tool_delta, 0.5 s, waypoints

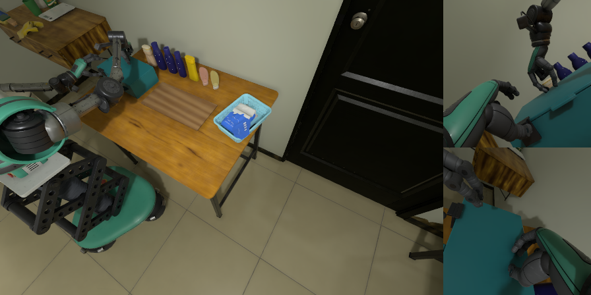R -582 701 1017, -1 100 3, -44 -3 90, 23, tips 16 31 123, 24 69 125, 6 69 125, -10 40 66, -21 39 60. L -728 689 959, 44 61 66, -35 79 -50, 65, tips 20 -14 126, 24 -94 125, 7 -94 125, -10 -40 66, -21 -39 60. Base. Camera 1528, -6 86 51, 100 7 0

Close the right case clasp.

R499499512500500500507t500493502i500501500m500500500r500500499l500500499 L554528491500500500515t496515499i500500500m500500500r500500501l500500500
